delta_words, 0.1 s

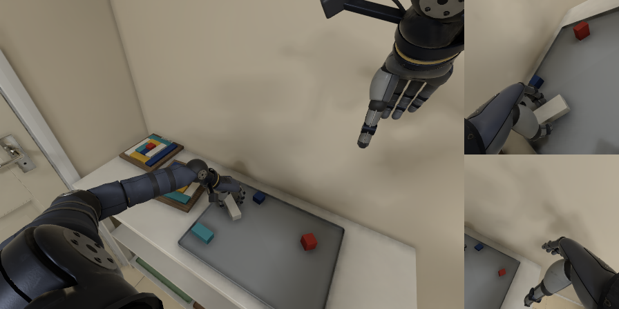R 232 190 311, 0 100 0, 60 0 80, 96, tips 15 -12 123, 21 106 124, 4 106 125, -13 107 122, -28 104 102. L -4 657 512, 1 100 0, -92 1 -39, 41, tips 15 -18 125, 24 -75 126, 7 -75 125, -10 -41 66, -21 -39 60. Base. Camera 1492, 0 64 77, 100 0 0

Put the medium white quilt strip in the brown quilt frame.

R right 0 L down 1 away 1 tipaway 0 close 18t500492500i500508500m500507500r500500500l500500500 B500500500
